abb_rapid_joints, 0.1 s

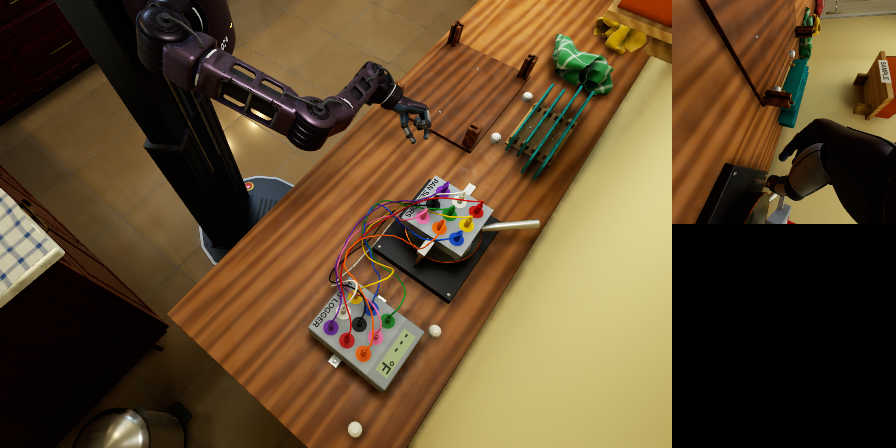R joints 67 17 -97 84 8 -81 39, 602 -65 126, 36 -68 -64, 88 47 0, 12, tips 13 22 104, 13 56 105, 5 36 63, -8 34 55, -18 33 50. Torso joints 800. Base. Camera 476 -764 942, -7 46 -89, 99 12 -2
MoveAbsJ [66.8,16.9,-96.5,83.5,8.4,-80.9,38.5], vmax, fine, tool0;
g_MoveTo 11.9;
Set_thumb [12.7,22.0,104.5];
Set_index [12.5,56.4,105.2];
Set_middle [5.2,36.4,62.9];
Set_ring [-8.0,34.1,55.4];
Set_little [-18.0,33.2,49.7];
Set_torso [800.2];
Set_base [0.0,0.0,0.0];

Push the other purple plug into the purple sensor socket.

MoveAbsJ [67.0,14.7,-98.4,81.7,9.0,-80.8,40.3], vmax, fine, tool0;
g_MoveTo 12.5;
Set_thumb [12.6,20.9,104.5];
Set_index [12.3,56.9,105.1];
Set_middle [5.2,36.4,63.5];
Set_ring [-8.0,34.2,54.9];
Set_little [-17.9,33.2,49.6];
Set_torso [798.9];
Set_base [0.0,0.1,0.0];
